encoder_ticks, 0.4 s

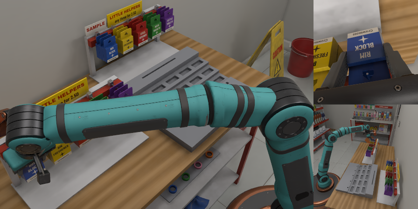R joints -32 18 76 -20 72 56, 806 385 174, 38 -14 -91, 34 94 0, 57. Camera 313 716 854, 28 -68 -68, -91 -40 2
1681,2252,2908,1822,2867,2681,57

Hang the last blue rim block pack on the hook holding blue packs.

1680,2253,2907,1822,2869,2681,69
